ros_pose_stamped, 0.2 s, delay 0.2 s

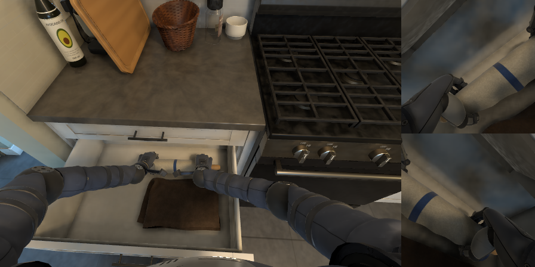R 520 -21 549, 10 -1 -99, 99 -10 10, 46, tips 14 17 124, 21 78 126, 4 78 126, -13 70 122, -28 72 109. L 542 204 549, 10 -1 -99, -99 10 -10, 52, tips 15 -12 124, 21 -79 125, 4 -79 126, -13 -73 122, -27 -74 109. Base. Camera 124 -3 1397, 58 -3 -81, -5 -100 0
right_pose: {position: {x: 0.5202, y: -0.0213, z: 0.5487}, orientation: {x: 0.740, y: 0.670, z: 0.033, w: 0.040}}
right_gripper: {position: 0.0461}
right_thumb: {thumb_x: 0.0144, thumb_y: 0.0166, thumb_z: 0.1240}
right_index: {index_x: 0.0209, index_y: 0.0776, index_z: 0.1256}
right_middle: {middle_x: 0.0039, middle_y: 0.0777, middle_z: 0.1257}
right_ring: {ring_x: -0.0125, ring_y: 0.0701, ring_z: 0.1217}
right_little: {little_x: -0.0276, little_y: 0.0723, little_z: 0.1093}
left_pose: {position: {x: 0.5422, y: 0.2035, z: 0.5490}, orientation: {x: -0.671, y: 0.739, z: -0.039, w: 0.034}}
left_gripper: {position: 0.0523}
left_thumb: {thumb_x: 0.0154, thumb_y: -0.0117, thumb_z: 0.1245}
left_index: {index_x: 0.0212, index_y: -0.0787, index_z: 0.1254}
left_middle: {middle_x: 0.0040, middle_y: -0.0792, middle_z: 0.1257}
left_ring: {ring_x: -0.0125, ring_y: -0.0727, ring_z: 0.1221}
left_little: {little_x: -0.0275, little_y: -0.0742, little_z: 0.1093}
base: {forward: 0.0000, left: 0.0000, turn_left: 0.000}

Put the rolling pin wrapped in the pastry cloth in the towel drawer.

right_pose: {position: {x: 0.5149, y: -0.0209, z: 0.5455}, orientation: {x: 0.742, y: 0.669, z: 0.034, w: 0.040}}
right_gripper: {position: 0.0312}
right_thumb: {thumb_x: 0.0166, thumb_y: 0.0351, thumb_z: 0.1210}
right_index: {index_x: 0.0205, index_y: 0.0662, index_z: 0.1241}
right_middle: {middle_x: 0.0039, middle_y: 0.0715, middle_z: 0.1242}
right_ring: {ring_x: -0.0125, ring_y: 0.0720, ring_z: 0.1216}
right_little: {little_x: -0.0276, little_y: 0.0742, little_z: 0.1098}
left_pose: {position: {x: 0.5374, y: 0.2044, z: 0.5458}, orientation: {x: -0.671, y: 0.739, z: -0.039, w: 0.035}}
left_gripper: {position: 0.0377}
left_thumb: {thumb_x: 0.0151, thumb_y: -0.0174, thumb_z: 0.1243}
left_index: {index_x: 0.0211, index_y: -0.0761, index_z: 0.1252}
left_middle: {middle_x: 0.0040, middle_y: -0.0764, middle_z: 0.1245}
left_ring: {ring_x: -0.0125, ring_y: -0.0732, ring_z: 0.1220}
left_little: {little_x: -0.0276, little_y: -0.0749, little_z: 0.1093}
